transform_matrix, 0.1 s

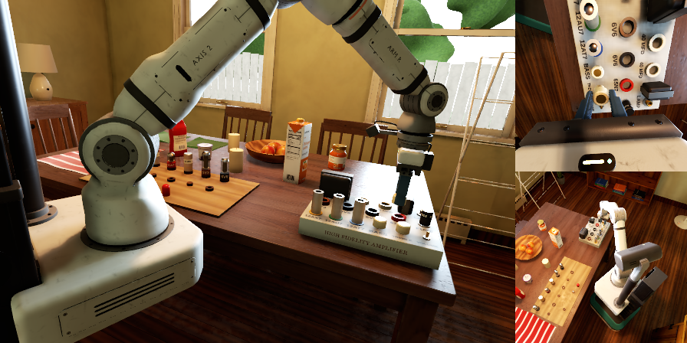R 574 -288 136, 0 0 -100, 91 41 0, 29. Base. Camera -117 -536 400, 65 69 -32, 74 -67 6
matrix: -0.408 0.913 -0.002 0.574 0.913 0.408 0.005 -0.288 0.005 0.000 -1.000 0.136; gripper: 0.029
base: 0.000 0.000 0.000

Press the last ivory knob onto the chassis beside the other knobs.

matrix: -0.408 0.913 0.002 0.591 0.913 0.408 -0.001 -0.334 -0.001 0.001 -1.000 0.125; gripper: 0.000
